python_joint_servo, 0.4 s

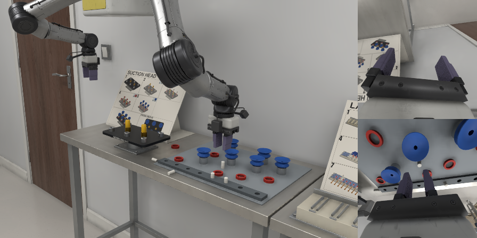R joints -20 43 -24 108 28 -71 14, 235 -335 87, 0 0 -100, 30 -95 0, 28. L joints -66 18 39 130 44 -76 -16, 25 474 231, 0 0 -100, 0 100 0, 94. Torso joints 675. Base. Camera -478 -1253 489, 49 83 -26, 86 -50 1
right.servo_j([-0.341, 0.742, -0.417, 1.885, 0.496, -1.242, 0.244])
right.gripper.move(0.028)
left.servo_j([-1.150, 0.318, 0.682, 2.263, 0.767, -1.333, -0.272])
left.gripper.move(0.094)
torso.move(0.675)
base.move(0.000, 0.000, 0.000)

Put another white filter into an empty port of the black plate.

right.servo_j([-0.331, 0.733, -0.424, 1.840, 0.495, -1.214, 0.226])
